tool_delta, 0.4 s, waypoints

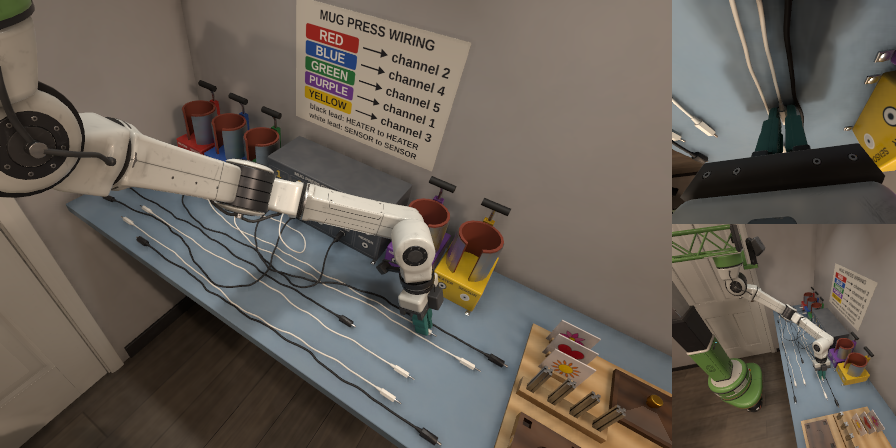R 249 719 448, 29 94 -19, 54 0 84, 11. Base. Camera 736, 5 69 72, 100 -8 0

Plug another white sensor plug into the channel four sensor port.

R521505441493500482489 B500500500
